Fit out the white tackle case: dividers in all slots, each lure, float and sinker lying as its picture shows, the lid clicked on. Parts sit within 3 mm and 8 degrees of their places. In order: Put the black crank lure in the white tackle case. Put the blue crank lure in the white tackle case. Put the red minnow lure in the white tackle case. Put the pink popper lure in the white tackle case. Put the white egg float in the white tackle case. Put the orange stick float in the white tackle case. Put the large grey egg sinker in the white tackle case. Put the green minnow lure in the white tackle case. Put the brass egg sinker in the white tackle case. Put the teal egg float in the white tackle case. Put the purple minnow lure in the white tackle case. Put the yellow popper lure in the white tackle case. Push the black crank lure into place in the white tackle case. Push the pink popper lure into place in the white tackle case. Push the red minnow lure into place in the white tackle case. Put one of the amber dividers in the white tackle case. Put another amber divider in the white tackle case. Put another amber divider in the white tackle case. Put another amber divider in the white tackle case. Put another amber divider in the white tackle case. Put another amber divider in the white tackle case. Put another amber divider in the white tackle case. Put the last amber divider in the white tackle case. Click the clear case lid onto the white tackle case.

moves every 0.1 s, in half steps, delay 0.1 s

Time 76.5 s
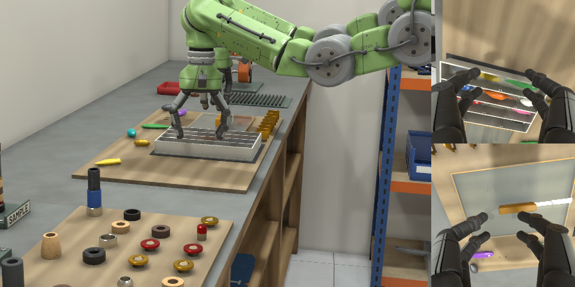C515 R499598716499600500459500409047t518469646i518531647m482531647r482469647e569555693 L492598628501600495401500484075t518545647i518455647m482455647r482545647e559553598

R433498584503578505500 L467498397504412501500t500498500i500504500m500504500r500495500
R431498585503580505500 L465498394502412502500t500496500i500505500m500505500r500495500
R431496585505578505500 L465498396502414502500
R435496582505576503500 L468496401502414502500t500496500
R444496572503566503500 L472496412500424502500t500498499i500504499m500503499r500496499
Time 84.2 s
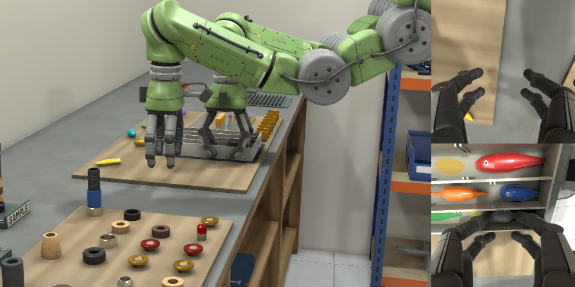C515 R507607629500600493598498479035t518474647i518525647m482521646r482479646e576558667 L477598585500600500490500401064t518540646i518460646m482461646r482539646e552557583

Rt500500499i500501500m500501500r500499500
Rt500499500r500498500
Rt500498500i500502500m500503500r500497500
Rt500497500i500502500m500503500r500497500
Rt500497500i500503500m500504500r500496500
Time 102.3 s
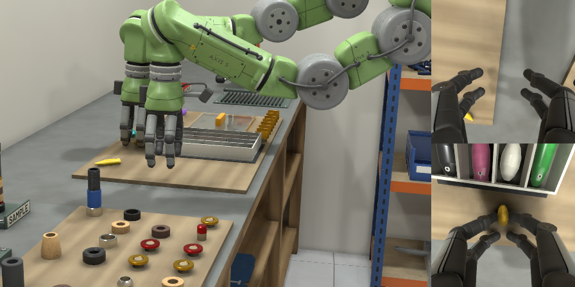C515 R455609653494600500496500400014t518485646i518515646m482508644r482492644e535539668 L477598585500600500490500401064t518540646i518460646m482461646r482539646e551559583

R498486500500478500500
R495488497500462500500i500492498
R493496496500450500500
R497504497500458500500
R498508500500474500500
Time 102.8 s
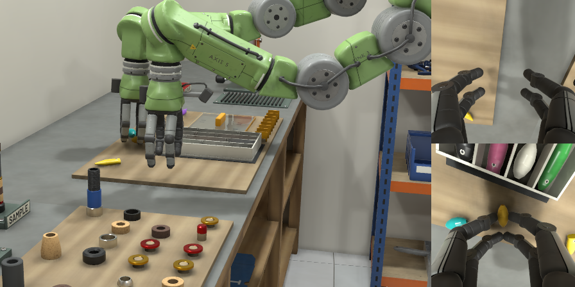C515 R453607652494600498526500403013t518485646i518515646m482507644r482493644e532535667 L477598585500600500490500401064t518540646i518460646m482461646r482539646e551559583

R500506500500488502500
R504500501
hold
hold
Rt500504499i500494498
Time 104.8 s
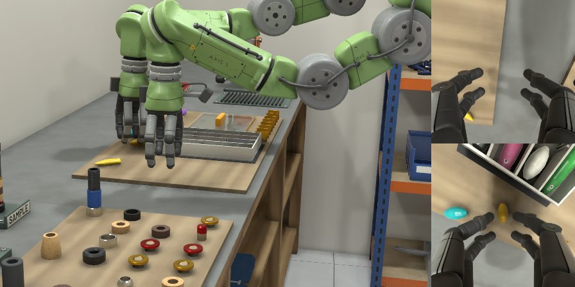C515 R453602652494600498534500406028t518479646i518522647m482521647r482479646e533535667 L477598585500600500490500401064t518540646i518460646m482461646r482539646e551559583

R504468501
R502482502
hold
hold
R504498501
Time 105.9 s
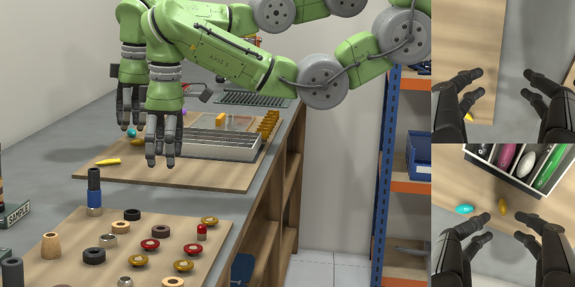C515 R453598652494600499517500402044t518470646i518530647m482530647r482470647e533535667 L477598585500600500490500401064t518540646i518460646m482461646r482539646e551559583

R508498510500566500500t500499500r500499500
R508498510500578500500
R508498510500582500500
R508498510500584500500
R508498512500584500500
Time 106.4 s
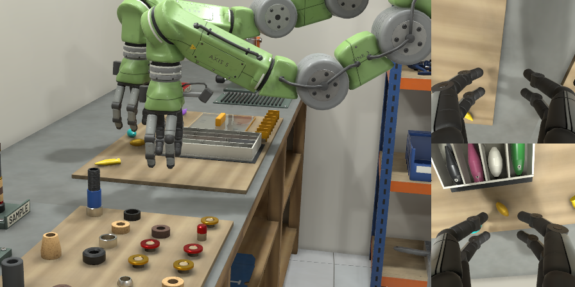C515 R454598655494600503448500414046t518469646i518531647m482532647r482469647e534537667 L477598585500600500490500401064t518540646i518460646m482461646r482539646e551559583

R508498512500582500500
R508500510500572500500
R507498508500560500500
R505498507500544500500
R505498505500530500500
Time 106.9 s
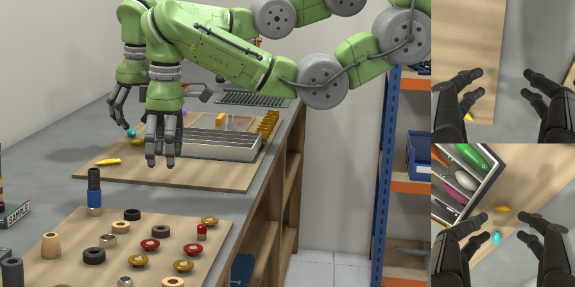C515 R455598657497600506409500457046t518469646i518531647m482532647r482469647e533537668 L477598585500600500490500401064t518540646i518460646m482461646r482539646e551559583

R505498503500516500500
hold
hold
hold
R504516501
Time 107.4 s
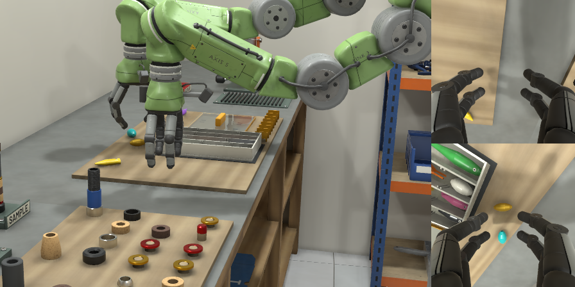C515 R455598658498600506406500467046t518469646i518531647m482532647r482469647e533537668 L477598585500600500490500401064t518540646i518460646m482461646r482539646e551559583

R504534501
R502538500
R502532500
R504526501
R504518501
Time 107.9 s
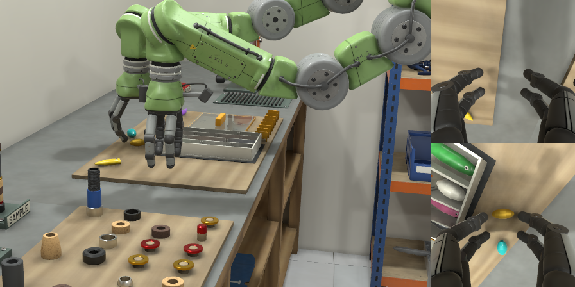C515 R456607658498600506406500467046t518469646i518531647m482532647r482469647e533538668 L477598585500600500490500401064t518540646i518460646m482461646r482539646e551559583

hold
R504502501
hold
R503498503
Rt500503500i500497500m500497500r500503500
Rt500505500i500495500m500495500r500506500
Rt500505500i500495500m500495500
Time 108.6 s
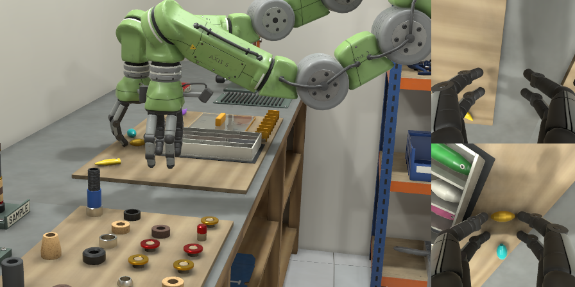C515 R455609658498600506406500467040t518472646i518528647m482528647r482473647e533538668 L477598585500600500490500401064t518540646i518460646m482461646r482539646e551559583

Rt500505500i500495500m500495500r500505500
Ri500495499m500495499r500505499
Rt500506498i500491497m500491497r500509497
R504496501i500491498
R504486501t500507498i500491498m500494498r500506498
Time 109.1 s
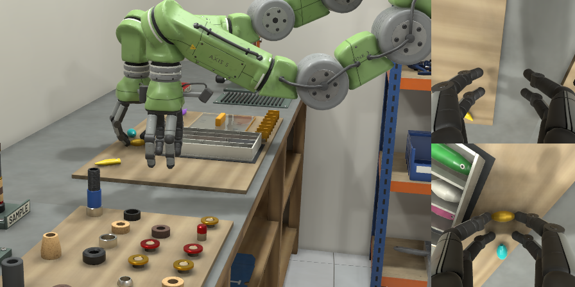C515 R456609658498600506406500467034t518475646i518525646m482519645r482482645e533538668 L477598585500600500490500401064t518540646i518460646m482461646r482539646e551559583

R504470501m500497500
R506450501500502500500t500506499r500502500
R516438501500506500500
R553452501500518500500t500505499i500493499m500501501r500499501
R596476500500534500500t500503499i500494499m500503501r500497501
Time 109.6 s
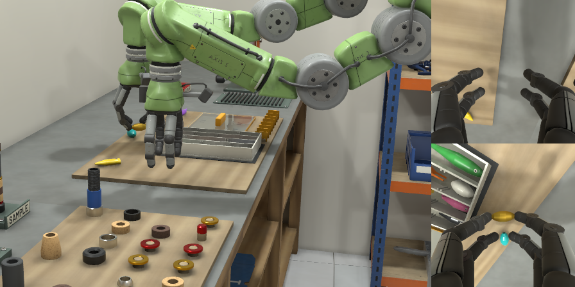C515 R460597658498600506404499473034t518475647i518525646m482517645r482484644e538542668 L477598585500600500490500401064t518540646i518460646m482461646r482539646e551559583

R620496501500544498500i500495499m500504501r500496501
R626504503500546498500t500502500i500496499m500504501r500496501
R614506502500542498500i500497499r500496501
R598506501498536498500m500502501
R571506501499528496500t500502499m500502500
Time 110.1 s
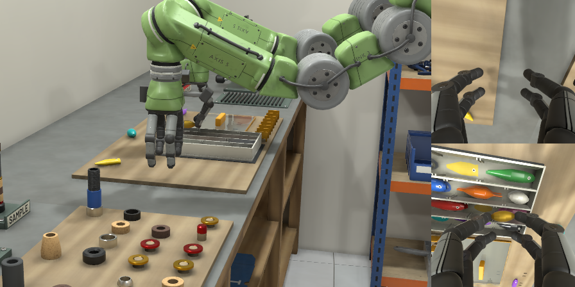C515 R490597658499600505401498511035t518475647i518526647m482521646r482479646e563559671 L477598585500600500490500401064t518540646i518460646m482461646r482539646e551559583

R549506500501518496500i500498499
R527504500500510498500i500498500m500502500r500499500
R510500500500504498500t500504499i500495499m500498500r500502500
Rt500506499i500491498m500494499r500505499
Ri500490497m500493498r500506498
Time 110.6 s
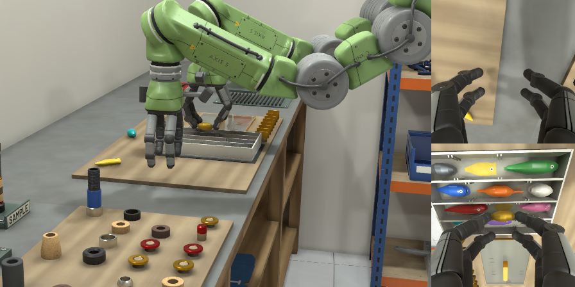C515 R497598659501600506402500520034t518475647i518526647m482521646r482480646e568560672 L477598585500600500490500401064t518540646i518460646m482461646r482539646e551559583

Rt500506499i500491498m500496499r500504499
Rt500505499i500493499m500501500r500500501
R502506500t500503499i500496499m500503501r500497501
R502522500i500496499m500504501r500496501
R502530500500502500500t500502499i500496499m500504501
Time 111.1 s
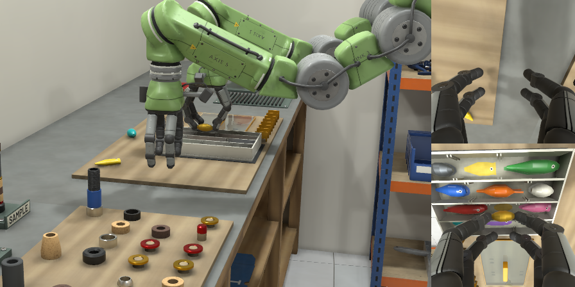C515 R497600659501600506402500520035t518475647i518526647m482519645r482481646e568561672 L477598585500600500490500401064t518540646i518460646m482461646r482539646e551559583

R502528500i500497500r500497501
R502522500
R504518501r500499500
R504512501i500496499
hold
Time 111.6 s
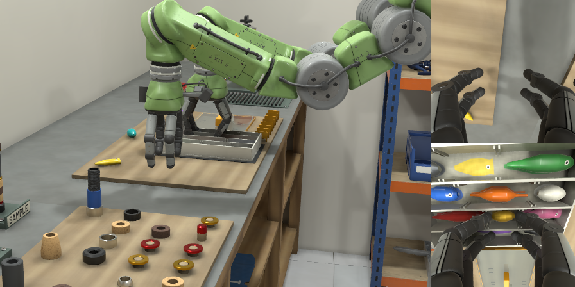C515 R497607659501600506402500520035t518475647i518526647m482522646r482479646e569565672 L477598585500600500490500401064t518540646i518460646m482461646r482539646e551559583

Ri500495499m500499500r500501500
Rt500503500
Ri500494499m500498500r500502500
Rt500502500i500497500m500499500r500501500
Rt500500499i500501500m500501500r500499500
Rt500499499m500502500r500498500
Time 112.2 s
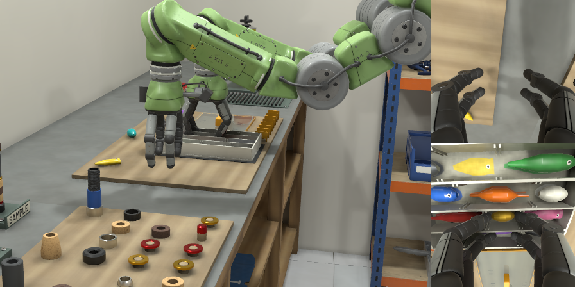C515 R497607658501600506402500520035t518475647i518526647m482520646r482480646e569565672 L477598585500600500490500401064t518540646i518460646m482461646r482539646e551559583

Rt500498500i500502500m500503500r500497500
Rt500498500i500502500m500504500r500496500
Rt500497500i500503500m500504500r500496500
Rt500498500m500505500r500494500
Ri500501499
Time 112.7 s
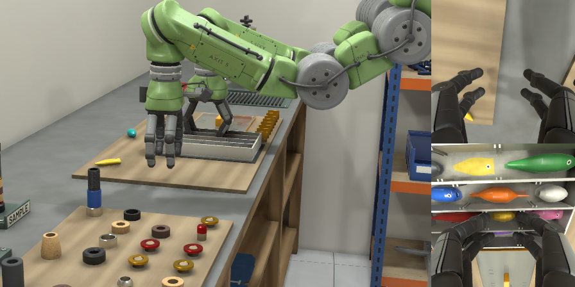C515 R497607658501600506402500520042t518471647i518529647m482525646r482475646e569565672 L477598585500600500490500401064t518540646i518460646m482461646r482539646e551559583

Rm500503500
Rr500498500
R502492500
R502478500
R502464500
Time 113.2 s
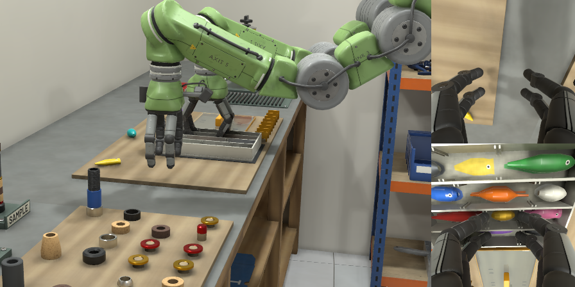C515 R497605658501600506402500520043t518471647i518529646m482529646r482471646e569564672 L477598585500600500490500401064t518540646i518460646m482461646r482539646e551559583

R502458500
R502466500e494474499 Le498502500
R502482500e496484499
Re496496499
hold
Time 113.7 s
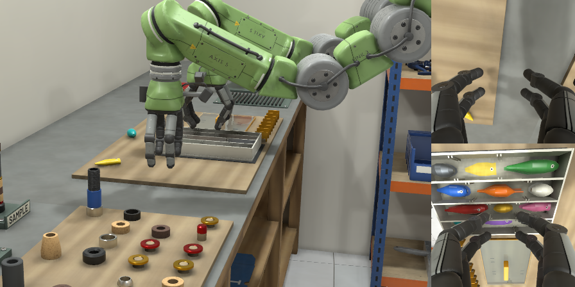C515 R497598658501600506402500520043t518471647i518529646m482529646r482471646e568560672 L477598585500600500489500401064t518540646i518460646m482461646r482539646e551559583

hold
hold
R488500508500494500500t500503500i500497500m500498500r500502500e489490502 Le498502500
R470500514500490500500t500505500i500495500m500496500r500504500e473484500
R451498520500484502500t500505500e456482503
R433498528500476502500i500496500m500496500r500504500e446478505
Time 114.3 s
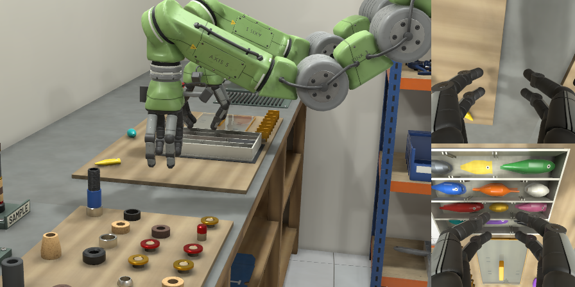C515 R492598660501600506401500515036t518475647i518526646m482526646r482473646e563557672 L477598585500600500490500401064t518540646i518460646m482461646r482539646e551560583

R414498537500468500500t500504499i500495499m500496499r500505499
R401496542500464502500t500501500i500499500m500499500r500501500
R397496543500464502500t500499500
R399498544500464502500m500500501r500499501
R410496540499466504500
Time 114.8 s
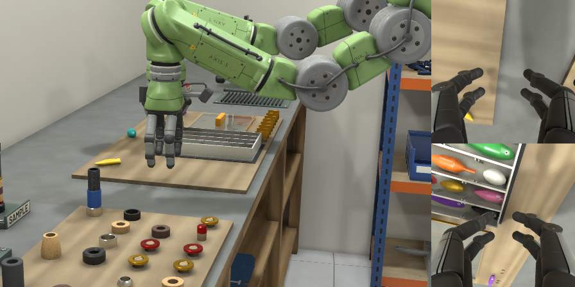C515 R467599670501600506401502485030t518477646i518523646m482524646r482476646e540544675 L477598585500600500490500401064t518540646i518460646m482461646r482539646e551560583

R425496533499472504500
R446496523501480504500
R464496515501486504500
R482498508500492502500
hold
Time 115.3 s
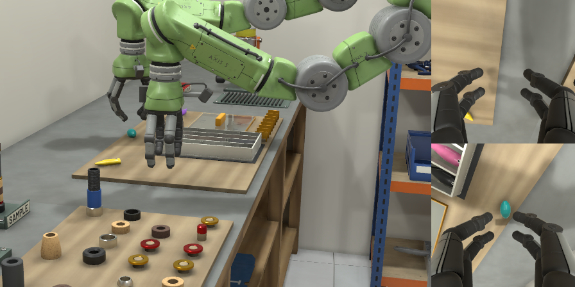C515 R450598677498600506406500465031t518476646i518523646m482523647r482476647e528530677 L477598585500600500490500401064t518540646i518460646m482461646r482539646e551560583

hold
hold
hold
hold
R506498499500490500500t500494500i500506500m500506500r500494500
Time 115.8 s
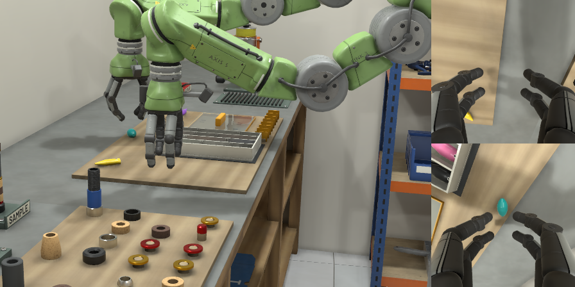C515 R449598677498600506406500465031t518476646i518523646m482523647r482476647e528530677 L477598585500600500490500401064t518540646i518460646m482461646r482539646e551560583

R506498499498476500500t500492500i500508500m500508500r500493500
R509498498496462499500t500494500
R511498498496448499500r500497500
R513498497496434499500
R515498497495422497500r500499500
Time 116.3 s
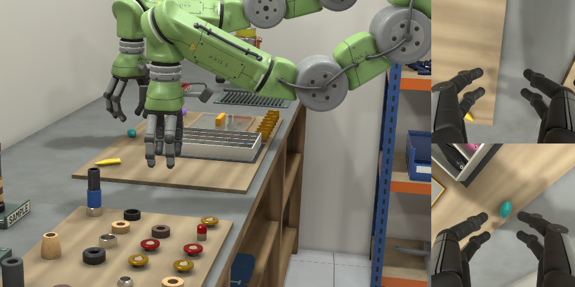C515 R451598676497600502429499430046t518469646i518531646m482531647r482469647e530533678 L477598585500600500490500401064t518540646i518460646m482461646r482539646e551560583

R515498497495416495500
R513498497495416495500
R513498497497416495500
R513498497499418494500
R513498497499428494500
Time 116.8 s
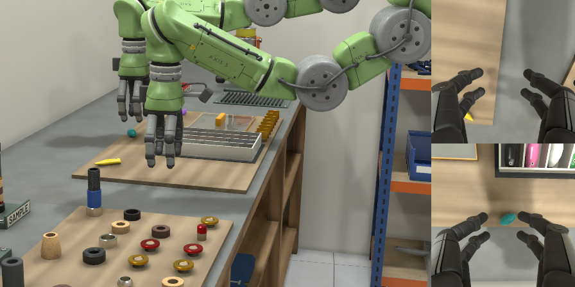C515 R454598675503600499499499400046t518469646i518531646m482531647r482469647e530530678 L477598585500600500490500401064t518540646i518460646m482461646r482539646e551560583

R511496496499440496500
R509496498501456496500
R506498499500470498500
R506498499500484500500
hold
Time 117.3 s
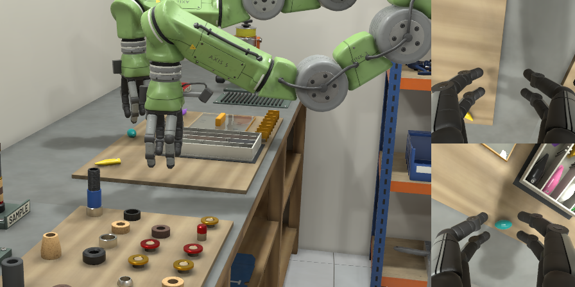C515 R455598674506600500536498407046t518469646i518531646m482531647r482469647e529528677 L477598585500600500490500401064t518540646i518460646m482461646r482539646e551560583

R504496501500500500500
R504498501
hold
R504500501
R504514499500506500500
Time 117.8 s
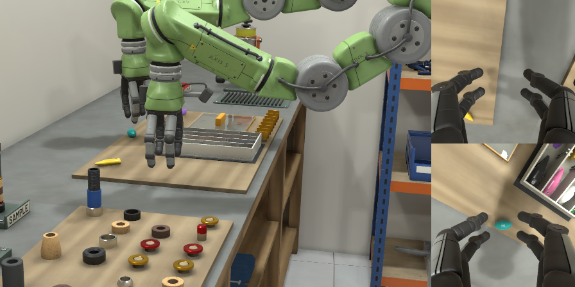C515 R455599674506600500535498406046t518469646i518531646m482531647r482469647e529528677 L477598585500600500490500401064t518540646i518460646m482461646r482539646e551560583

R504532499500510500500
R504538499500508500500
R504534501
R504526501
R504516501
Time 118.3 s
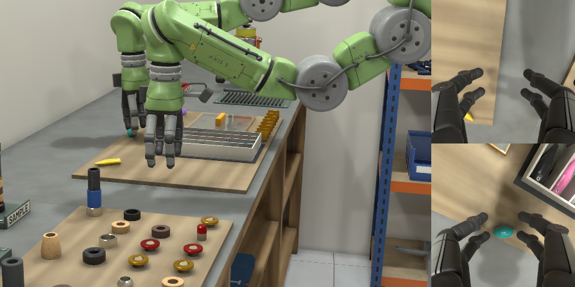C515 R455607674507600500531498405046t518469646i518531646m482531647r482469647e527528677 L477598585500600500490500401064t518540646i518460646m482461646r482539646e551560583

R504508499
hold
hold
R506498501
hold
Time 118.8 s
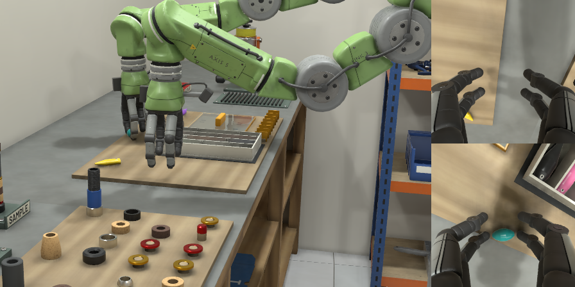C515 R455609674506600500531498405046t518469646i518531646m482531647r482468647e527528677 L477598585500600500490500401064t518540646i518460646m482461646r482539646e551560583

hold
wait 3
R508498500
hold
hold
hold
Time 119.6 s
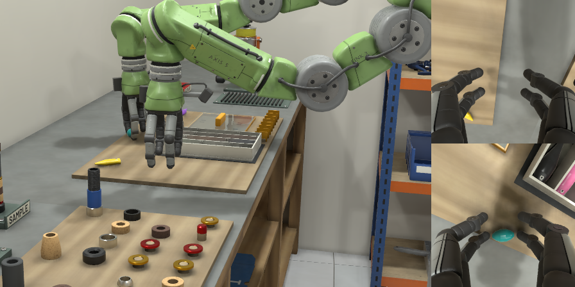C515 R455609674506600500531498405046t518469646i518531646m482531647r482468647e527529677 L477598585500600500490500401064t518540646i518460646m482461646r482539646e551560583

Rt500505500i500495500m500495500r500505500
hold
Rt500505500i500495500m500495500r500505500
Rt500504500i500496500m500496500r500505500
Rm500496499r500504499
Ri500497499
